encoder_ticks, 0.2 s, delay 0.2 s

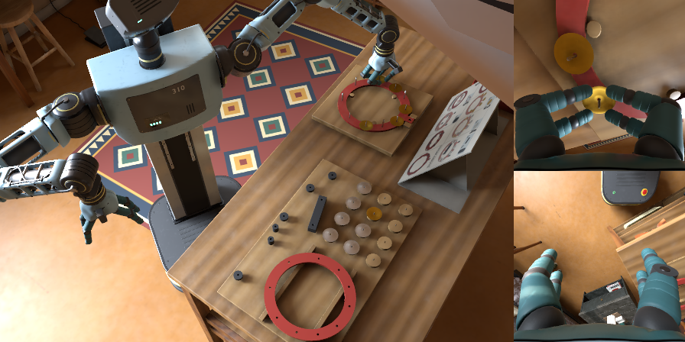R joints 89 72 -70 133 103 -104 -28, 355 -240 215, 0 0 -100, 0 100 0, 112, tips 19 -66 131, 19 66 131, -19 66 131, -19 -66 131. L joints 51 123 -104 75 130 -53 30, 75 723 34, 1 1 -100, 8 -100 -1, 14, tips 19 15 109, 19 -16 109, -19 -16 109, -19 15 109. Torso joints 639. Base. Camera 1077 -71 1248, -56 17 -81, 39 92 -7
3062,2863,1256,3556,3217,862,1734,112,19,-66,131,19,66,131,-19,66,131,-19,-66,131,2631,3443,860,2901,3528,1447,2392,14,19,15,109,19,-16,109,-19,-16,109,-19,15,109,639,0,0,2048

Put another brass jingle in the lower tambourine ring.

3062,2863,1256,3556,3217,862,1734,112,19,-66,131,19,66,131,-19,66,131,-19,-66,131,2637,3432,843,2897,3531,1461,2392,0,19,12,108,19,-13,107,-19,-12,107,-19,13,108,639,0,0,2048
